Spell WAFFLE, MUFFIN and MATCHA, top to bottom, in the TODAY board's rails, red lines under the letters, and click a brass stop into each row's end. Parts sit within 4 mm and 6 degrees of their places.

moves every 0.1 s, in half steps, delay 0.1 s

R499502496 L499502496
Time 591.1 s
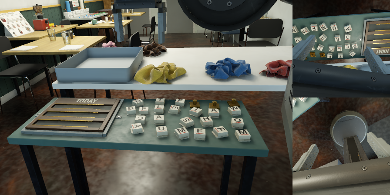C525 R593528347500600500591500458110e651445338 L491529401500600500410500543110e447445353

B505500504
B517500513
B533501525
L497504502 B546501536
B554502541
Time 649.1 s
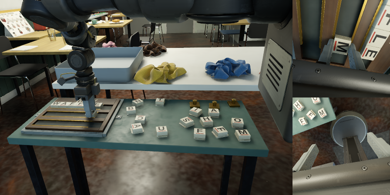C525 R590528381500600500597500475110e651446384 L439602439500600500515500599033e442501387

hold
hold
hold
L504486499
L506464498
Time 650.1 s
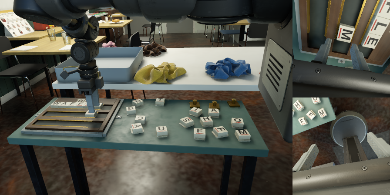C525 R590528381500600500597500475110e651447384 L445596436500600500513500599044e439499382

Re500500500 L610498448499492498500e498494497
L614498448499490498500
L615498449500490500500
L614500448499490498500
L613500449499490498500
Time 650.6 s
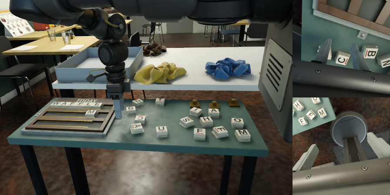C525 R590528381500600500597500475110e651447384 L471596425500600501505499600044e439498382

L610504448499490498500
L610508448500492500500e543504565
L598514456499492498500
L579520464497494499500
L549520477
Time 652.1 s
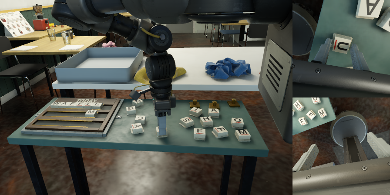C525 R590528382500600500597500475110e651447384 L504605410500600499495501600044e453504401

L500500500500500500460
L500498500500500500490
L500494500500500500490
L498470501500500500490
L493446504
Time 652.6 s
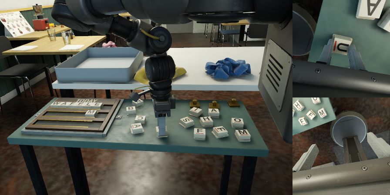C525 R590528382500600500597500475110e651447384 L504605409500600500495500600033e453504400

L474436512503502501500
L455448523503504501500
L426470537504508502500
L405488549506510501500e451488434
L389498557507512500500e453492430
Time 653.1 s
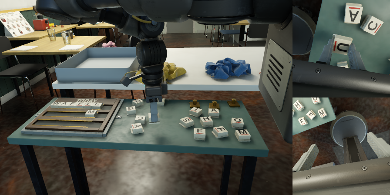C525 R590528381500600500597500475110e651447384 L496593414500600502498498600033e445499392

L386500559507512500500
L387500558508510502500
L386500559510510501500
L389504557510510501500
L392506555507512500500
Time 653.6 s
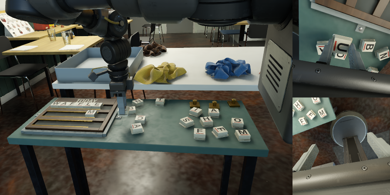C525 R590528381500600500597500475110e651447384 L466593429501600508508492599033e436498377

L413512546506510501500
L436516533506506501500
L467512519
L488504508
hold
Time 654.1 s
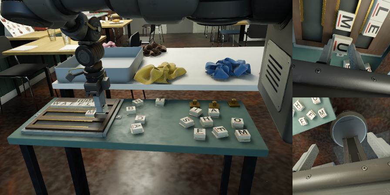C525 R590528382500600500597500475110e651447384 L449596438502599512514488598033e436499377

hold
hold
L500512500
L500524500
L499524498
L501514497
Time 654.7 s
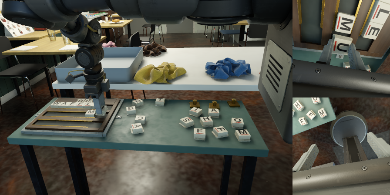C525 R590528381500600500597500475110e651447384 L449599438502599512514488598033e437500378

L499506496500502500500
L500504493497502499500
L499508496489500502500
L502510499482500502500e523496549
L501510502481500503500
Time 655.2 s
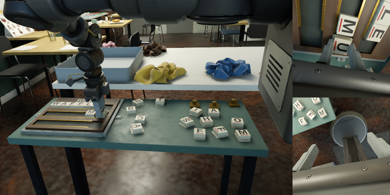C525 R590528381500600500597500475110e651447384 L449601437502599510515490598033e437500379

L495506503487500502500
L477502506494500502500
L458500506
L450500507
L452500508
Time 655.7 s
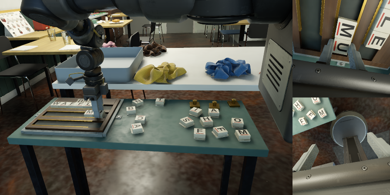C525 R590528381500600500597500475110e651447384 L445602438500600500515500599033e442500387

L470500506
hold
hold
hold
L502500499500500500511
hold
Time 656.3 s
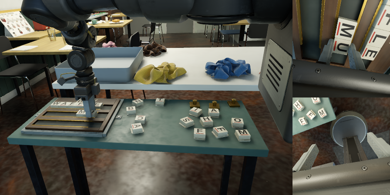C525 R590528381500600500597500475110e651447384 L439602439500600500515500599033e442500387

hold
hold
L502486499
L504464499
L516456494
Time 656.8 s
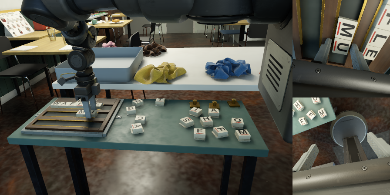C525 R590528382500600500597500475110e651447384 L439602439500600500515500599044e442500387

L536470486
L565488476
L593496467500502500500
L611500457
L620500453
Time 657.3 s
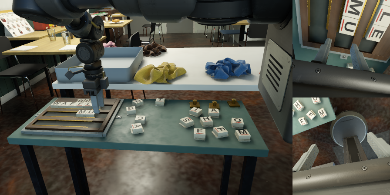C525 R590528381500600500597500475110e651447384 L451596435500600500515500599044e439498382

L626500452499502498500e509496518
L628498453499504498500e518494534
L626500454e528496546
L623500454500502500500e537502555
L625500453500502500500e547500567
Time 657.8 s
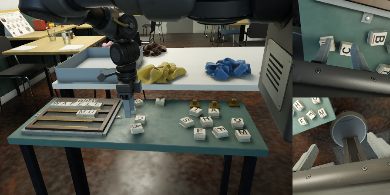C525 R590528381500600500597500475110e651447384 L484596423500600501517499598044e444498390

L625500453499504498500
L625500453
L623500454
L623502454498502501500
L621506455500504500500e623516591
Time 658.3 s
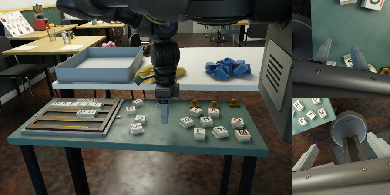C525 R590528381500600500597500475110e651447384 L511596412500600501519499598044e458499406

L608514459e620520576
L584520468499502498500e598522553
L553520479
L525512491
hold
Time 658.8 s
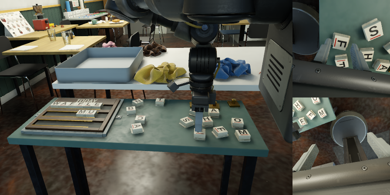C525 R590528382500600500597500475110e651447384 L535599404500600500521500598044e483504422

hold
hold
L498520501
L498536501
L498534501
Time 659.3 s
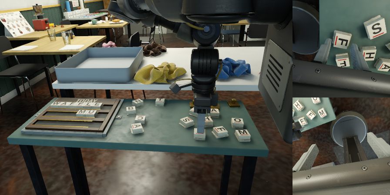C525 R590528381500600500597500475110e651447384 L535601403500600500521500598044e484505423

L500516500500500500460
L500504500500500500460
L500500500500500500460
L500500500500500500461
hold
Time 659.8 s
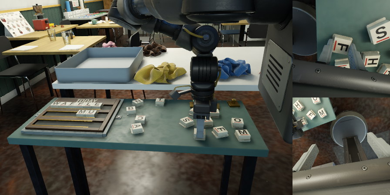C525 R590528381500600500597500475110e651447384 L535605404500600500521500598033e484509422

hold
L500494500
L497470499
L491446504
L473438511
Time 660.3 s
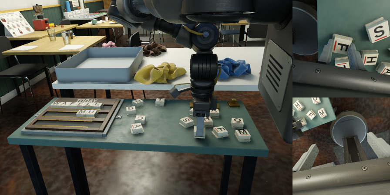C525 R590528382500600500597500475110e651447384 L534600404500600500521500598033e483505422

L450448519503500501500
L418470533504498499500e403468445
L394488542504496499500e380476424
L378498548504496499500
L375500550504498499500
